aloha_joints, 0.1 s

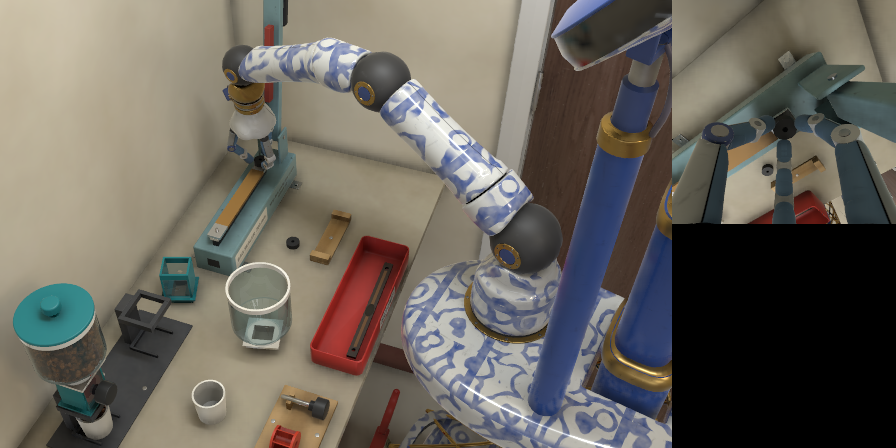R joints 10 55 4 58 -12 65 141, 670 -116 894, 3 -13 -99, -80 -59 5, 26, tips 0 -20 146, 18 12 147, -18 11 147. Torso joints 514. Base. Camera -165 931 2022, 37 -60 -71, -85 -52 -1
[0.174, 0.962, 0.078, 1.018, -0.211, 1.126, 2.461, 0.18, 0.000, -0.020, 0.146, 0.018, 0.012, 0.147, -0.018, 0.011, 0.147, 0.514, 0.000, 0.000, 0.000]

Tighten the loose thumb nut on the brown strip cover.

[0.198, 0.951, 0.140, 1.025, -0.263, 1.141, 2.149, 0.21, 0.000, -0.023, 0.146, 0.020, 0.013, 0.147, -0.020, 0.013, 0.147, 0.514, 0.000, 0.000, 0.000]
